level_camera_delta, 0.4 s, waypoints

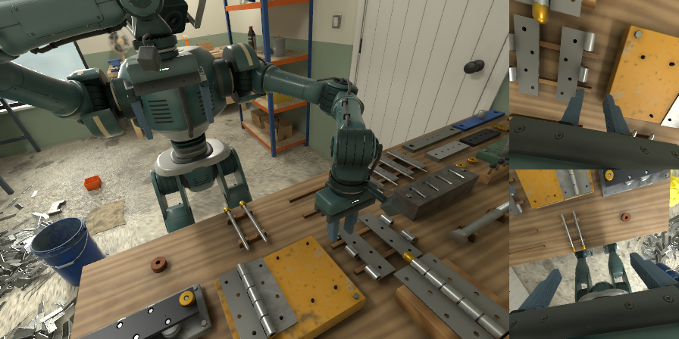R -166 179 440, 0 100 0, -91 0 -41, 110. L 145 421 350, 0 100 0, -91 0 -41, 32. Base. Camera 509, -6 57 82, 99 10 0

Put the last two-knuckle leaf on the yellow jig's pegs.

R500500500 L643515580501501499500 B500500500
